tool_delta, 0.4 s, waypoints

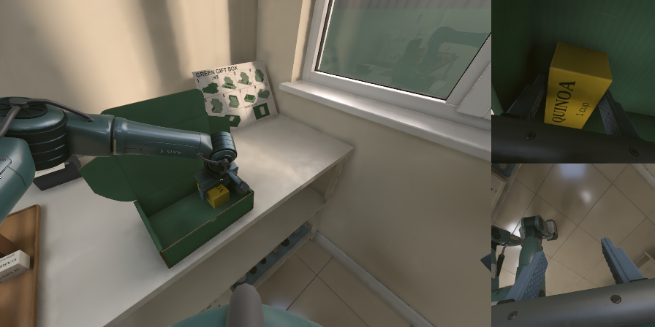R 395 280 120, 0 100 -1, 100 0 0, 70. L -99 442 412, -22 94 26, -77 0 -64, 65. Base. Head 0 39. Camera 478, 0 63 78, 100 0 0

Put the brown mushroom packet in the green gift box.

R500500500 L497500490500500500499 B500500500 E500500
